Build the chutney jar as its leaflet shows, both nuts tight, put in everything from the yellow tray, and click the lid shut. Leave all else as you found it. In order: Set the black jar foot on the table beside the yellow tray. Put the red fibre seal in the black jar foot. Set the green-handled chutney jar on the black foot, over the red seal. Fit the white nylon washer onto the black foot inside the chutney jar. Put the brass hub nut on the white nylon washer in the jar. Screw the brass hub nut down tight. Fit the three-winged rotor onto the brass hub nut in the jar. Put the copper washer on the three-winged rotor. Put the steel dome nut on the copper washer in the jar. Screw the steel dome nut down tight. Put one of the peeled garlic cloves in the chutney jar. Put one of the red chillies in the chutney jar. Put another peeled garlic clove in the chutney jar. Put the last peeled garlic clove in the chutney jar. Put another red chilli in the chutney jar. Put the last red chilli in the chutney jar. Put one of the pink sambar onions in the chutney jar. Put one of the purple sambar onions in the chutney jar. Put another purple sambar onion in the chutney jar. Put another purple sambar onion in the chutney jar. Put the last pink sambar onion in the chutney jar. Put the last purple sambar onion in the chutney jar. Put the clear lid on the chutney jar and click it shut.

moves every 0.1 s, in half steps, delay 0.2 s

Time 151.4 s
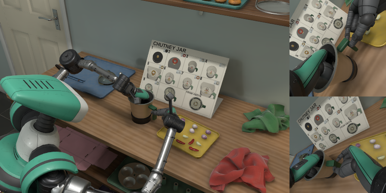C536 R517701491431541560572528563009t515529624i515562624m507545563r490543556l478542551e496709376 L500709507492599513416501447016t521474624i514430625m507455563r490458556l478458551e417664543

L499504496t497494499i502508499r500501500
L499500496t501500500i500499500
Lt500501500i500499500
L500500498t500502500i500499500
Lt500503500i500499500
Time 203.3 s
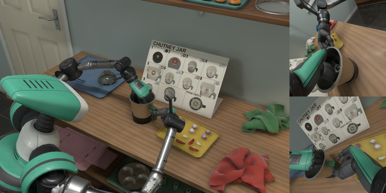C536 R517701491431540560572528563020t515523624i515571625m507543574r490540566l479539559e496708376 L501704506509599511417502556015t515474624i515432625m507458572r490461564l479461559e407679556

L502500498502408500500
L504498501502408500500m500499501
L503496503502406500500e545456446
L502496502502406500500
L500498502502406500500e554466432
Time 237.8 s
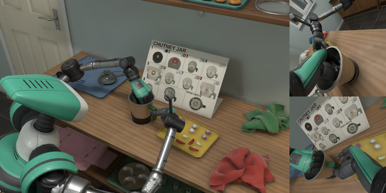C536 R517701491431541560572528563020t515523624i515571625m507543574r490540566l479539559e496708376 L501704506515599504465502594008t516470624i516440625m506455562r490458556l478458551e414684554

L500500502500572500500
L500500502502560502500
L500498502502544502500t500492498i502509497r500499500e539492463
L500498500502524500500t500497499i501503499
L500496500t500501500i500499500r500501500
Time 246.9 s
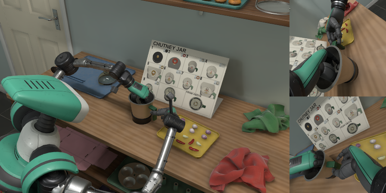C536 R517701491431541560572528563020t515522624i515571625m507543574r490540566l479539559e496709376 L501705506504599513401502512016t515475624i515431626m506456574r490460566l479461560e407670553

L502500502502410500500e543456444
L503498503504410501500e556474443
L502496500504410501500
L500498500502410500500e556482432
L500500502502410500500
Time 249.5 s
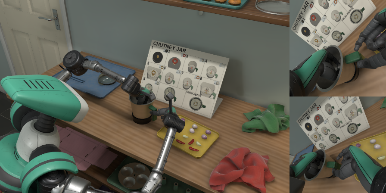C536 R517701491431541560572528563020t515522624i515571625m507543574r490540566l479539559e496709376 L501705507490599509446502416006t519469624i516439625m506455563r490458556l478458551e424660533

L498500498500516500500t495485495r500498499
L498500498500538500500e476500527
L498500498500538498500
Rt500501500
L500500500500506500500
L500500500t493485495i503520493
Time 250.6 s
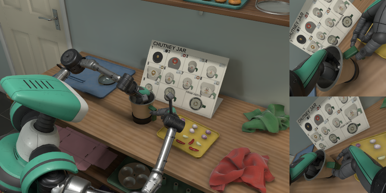C536 R517701491431540560572528563021t515521625i515571625m507543574r490540566l479539559e496708376 L501705506493599512427503432006t519468624i515438626m506455562r490457555l478458551e420661538

L498500500498520500500
Lt491487495i504520492
hold
hold
L498500498500510500500
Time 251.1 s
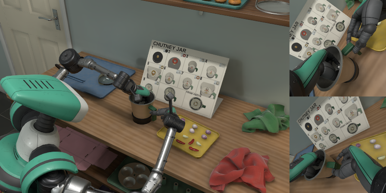C536 R517701491431540560572528563021t515522625i515571625m507543574r490540566l479539559e496708376 L501705507495599513416503445006t519468624i516438626m506455562r490457555l478458551e417663542

Rt500504499 L498500498500526500500t490486495i503521492e484504515
L498500498500526500500
L498500500500514500500
Rt501505499
hold
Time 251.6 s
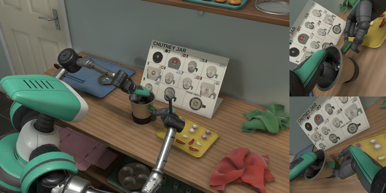C536 R517701491431541560572528563021t515521625i515571625m507543574r490540566l479539559e496708376 L501705507497599514410503457007t519468624i515438626m506455562r490457555l478458551e414663544

Rt501505499
L498500498500512500500
L498500498500526500500
L498500498500526500500
Li504523491
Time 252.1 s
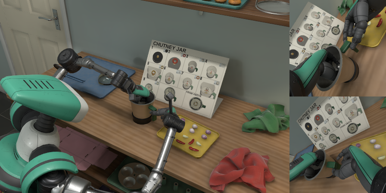C536 R517701491431540560572528563020t515522624i515571625m507543574r490540566l479539559e496708376 L501705506498599514406503465007t518468624i515438626m507455562r490457555l478458551e413665546

Rt500499500 Lt506489497i501506498
Rt500497501 L500498500500502500500t506490497i500503499
hold
Rt500498500 Lt504505502i498486504m500501509r500503508l501502506
Lt504513503i497481504
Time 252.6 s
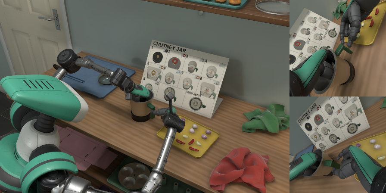C536 R517701491431541560572528563019t515523624i515571625m507543574r490540566l479539559e496708376 L501705506498599514404502471000t512462622i518453621m507455562r490457555l478458551e412666547

Lt504517503i498481504
L500498500t502515501i499490501
Lt501510500m500500502r500500502l500500502
Lr500500502
Lt500503500m500500502r500500502
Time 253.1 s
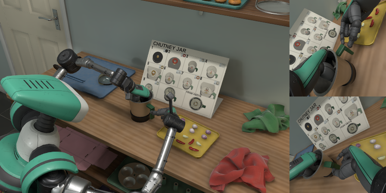C536 R517701491431541560572528563019t515523624i515571625m507543574r490540566l479539559e496708376 L501705506498599514404503471019t517479625i515433625m507456572r490460564l479460558e412666547

Lt500501500i500498500l500501501
Lt499498500i500500499
L498496500t499491499i500505499m500500499r500500499l501500499
L500488500t500487498i501509498m500500497r500500497l501500497
L500476500t500488497
L500464498t499502500i499494501m499500502r500500502l500500502
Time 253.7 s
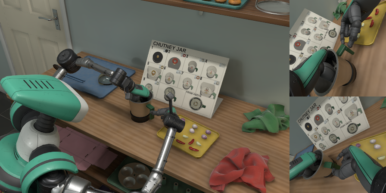C536 R517701491431541560572528563019t515523624i515571625m507543574r490540566l479539559e496708376 L501704506498599514404503471014t516475624i515436624m507456573r490460565l479461559e412665547

L500446500498500500500m499500502r500500502l500500502e494478489
L499430504494500499500m500500502r500500502e494480490
L497432505490500498500m500500501r500500501l500500501e500500500
L498448508488500497500e501510506
L500468508490500498500e499508506
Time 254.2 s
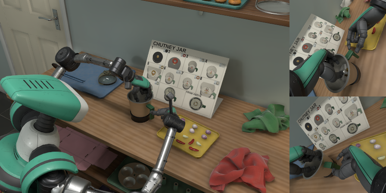C536 R517700491431540560572528563019t515523624i515571625m507543574r490540566l479539559e496708376 L501689506499599510404502471015t515474624i515432625m506456574r490460566l479461559e412662545

hold
hold
Rt500498500i500502500 L498498502
Rt500496500i500504500 L494486511500504500500
R502498498 L488476528498508502500
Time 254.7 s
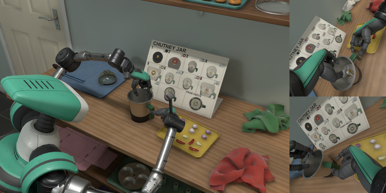C536 R517701491431541560572528563020t515523624i515571625m507543574r490540566l479539559e496709376 L501685507500600506404502471016t515475624i515432625m506456574r490460566l479461560e411663546

R513490487 L474486564498518502500
R526482473498500498500 L461504596498530502500
R538476457492498490500 L452512614496536501500e424552559
R541474442486498481500 L449514620496538501500e422548548
R534478430475496466500 L449512622498538502500e433546536
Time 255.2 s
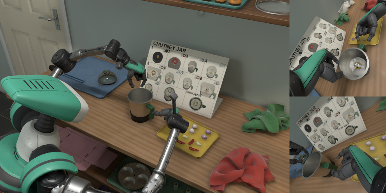C536 R521698487432542560573528563025t515519624i515575625m507543574r490540566l479539559e496708376 L495683524500600504401501488016t515475624i515432625m506456574r490460566l479461560e403668554

R522488427467494456500 L449512620498538502500e443542526
R515492432464492451500 L451512622498538502500
R510494435462492451500 L451512622498538502500
R510496437460494450500 L452512616498536502500
R510498437462494451500 L456512607498534500500
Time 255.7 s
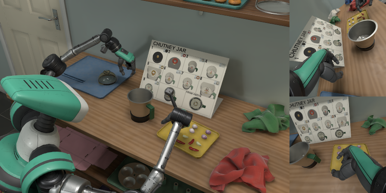C536 R530696466455581537578516561025t515519624i515575625m507543574r490540566l479539559e494697370 L480687560500600501404500527016t515475624i515432625m506456574r490460566l479461560e386682564

R510498437462494451500 L465508585498528500500e507498497
R509498439463494453500 L475506558500518502500
R507498448471494463500 L488500528502508502500
R504500462479496473500
R502500480487498485500
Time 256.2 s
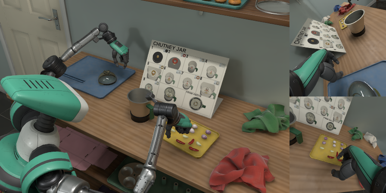C536 R534696448493600506578502562025t515519624i515575625m507543574r490540566l479539559e491692363 L471689580500600499411500547016t515475624i515432625m506456574r490460566l479461560e387683564

Re497494495
hold
hold
B500499501
B503495511
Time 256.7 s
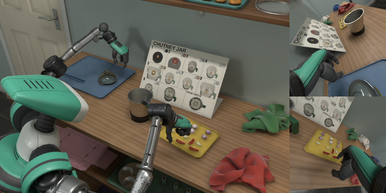C536 R535696446500600500578500563025t515519624i515575625m507543574r490540566l479539559e490691361 L472689580500600500411500546016t515475624i515432625m506456574r490460566l479461560e387683564

B507487527
B511479544
B514474555
B515473559
B513475554
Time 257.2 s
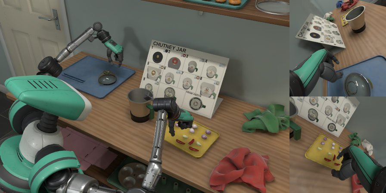C536 R539696460500600500570500572025t515519624i515575625m507543574r490540566l479539559e505691371 L460689586500600500406500535016t515475624i515432625m506456574r490460566l479461560e378683559

B510480543
B506488527
hold
hold
hold
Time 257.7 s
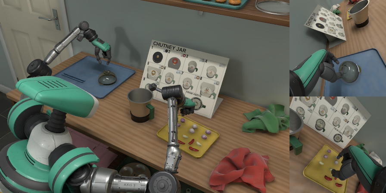C536 R542696476500600500560500580025t515519624i515575625m507543574r490540566l479539559e520691383 L447689591500600500403500523016t515475624i515432625m506456574r490460566l479461560e369683554

hold
L500500500
hold
hold
hold
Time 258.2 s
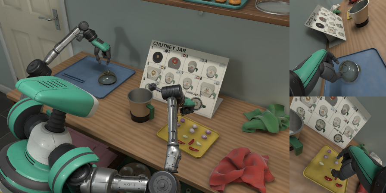C536 R542696476500600500560500580025t515519624i515575625m507543574r490540566l479539559e520691383 L447689591500600500403500523016t515475624i515432625m506456574r490460566l479461560e369683554

hold
Rt500499501i500501501
Rt499493502i499508502
Rt500483501i500518501
Rt500476499i500522499
Rt501477497i501520497
Ri500513497
Rt500493499
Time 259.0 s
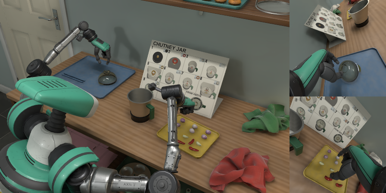C536 R542696476500600500560500580057t515498625i515597626m507543574r490540566l479539559e520691383 L447689591500600500403500523016t515475624i515432625m506456574r490460566l479461560e369683554

hold
hold
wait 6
R505504495500504500500t500503501i500497501
R510510490500508500500t500505502i500495502
R511514488500510500500
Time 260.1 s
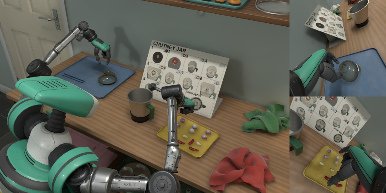C536 R542696476500600500560500580072t515488623i515606623m507543574r490540566l479539559e520691383 L447689591500600500403500523016t515475624i515432625m506456574r490460566l479461560e369683554

R511514486500512500500t500504501i500494501
R513512487500512500500i500497501
R513512488500510500500t500506501i500493501m500500498r500501498l500500499
R513512488500510500500t500503500i500497500m500500501r500501500l500500501
R513512487500512500500t500502499m500500501r500500501
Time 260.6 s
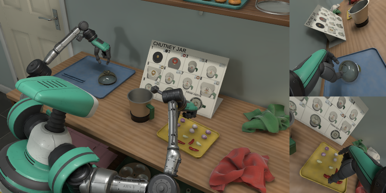C536 R545700473500600500568500574062t515494625i515599626m507543574r490540566l479539559e519692380 L447689591500600500403500523016t515475624i515432625m506456574r490460566l479461560e369683554

R511514486500512500500t500501499i500499499
R511514488500510500500t500503499i500498499
R513514488500510500500t500505500i500497500
R513512488500512500500t500505499i500495497
R513512487500512500500t500506495i500495495
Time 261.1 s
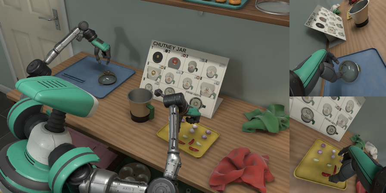C536 R549704470500600500575500566053t515500624i515593625m507543574r490540566l478539560e518694377 L447689591500600500403500523016t515475624i515432625m506456574r490460566l479461560e369683554

R513512487500510500500t500506493i500495493
R513514488500510500500t500504493i500496492
R513514488500510500500t500504492i500496492
R513512488500512500500t500505492i500496494
R511512488500512500500t499505498i500497500m500500499r500500499l501500499
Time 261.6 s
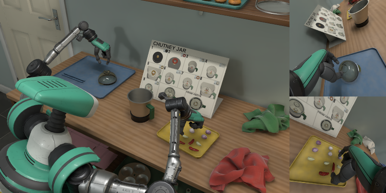C536 R552708466500600500581500558039t516509617i515583616m507543574r490540566l478539560e518695375 L447689591500600500403500523016t515475624i515432625m506456574r490460566l479461560e369683554

R511512488500510500500t500502496i500498497m499500500r500500499
R513512487500510500500t501504495i501496495r499500500
R513514487498512500500t501503495r500500501
R513514487498512500500t501504498i501497498
R513514488500510498500t500505499i500496499m501500500
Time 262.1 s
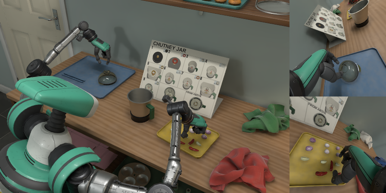C536 R555711463500600500586500550031t516515609i516578610m506543574r490540566l479539559e517696374 L447689591500600500403500523016t515475624i515432625m506456574r490460566l479461560e369683554

R511512488500510498500i500495500
R511512486500510500500t500504500i500495500
R513512487500512500500i501495500
R513514488500512500500i501495500
R510512490500510500500t501501500
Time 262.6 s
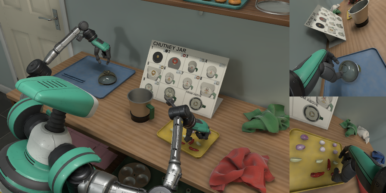C536 R559715460500600500591500541021t516521606i517572608m507543574r490540566l479539559e517697372 L447689591500600500403500523016t515475624i515432625m506456574r490460566l479461560e369683554

R506506493t501503500i500498500
Rt501504500i500499500
R500498500t500500499
Rt500502499i501496499m500500499r500500498
Rt500501500i500499500m499500500r500500499
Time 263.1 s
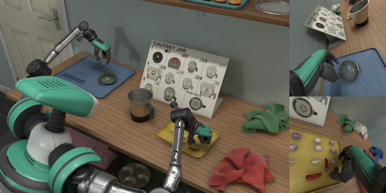C536 R561717458500600500594500535015t517525606i518566608m507543574r490540566l479539559e516698371 L447689591500600500403500523016t515475624i515432625m506456574r490460566l479461560e369683554

Rt500501500i500499500
R503506505t500501500i499502500m500500501r500500501
R508522510t500501500
R510532512i500501500e502502502
R507536508
R502526500
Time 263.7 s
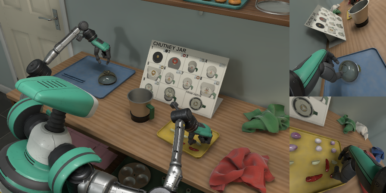C536 R562719459500600500594500535012t517527606i517566607m506543574r490540566l479539559e517698372 L447689591500600500403500523016t515475624i515432625m506456574r490460566l479461560e369683554

hold
hold
R500504500
Ri499500501
hold
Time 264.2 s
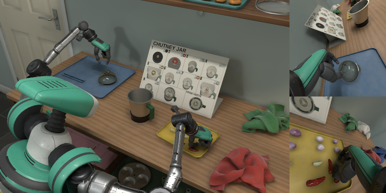C536 R563724460500600500594500535012t517528606i518566607m506543575r490540566l479539559e517699371 L447689591500600500403500523016t515475624i515432625m506456574r490460566l479461560e369683554

Rt500499501
Rt500500501
Rt500505501i500496501
R500502500t500505500
R500500500i500495500
Ri500495500
